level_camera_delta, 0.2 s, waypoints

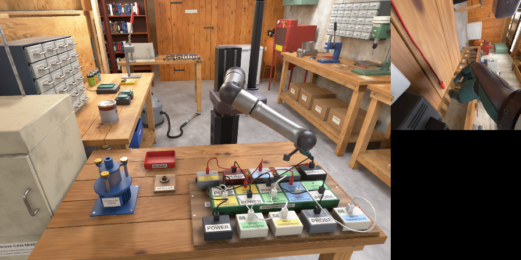R 533 615 929, 66 74 12, -19 0 98, 11, tips 15 28 124, 15 65 125, 7 43 74, -10 40 66, -21 39 59. Base. Camera 670, -1 45 89, 100 1 0

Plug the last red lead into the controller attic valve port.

R501526501500500500501t500500500i500500500m500500500r500500500l500500500 B500500500
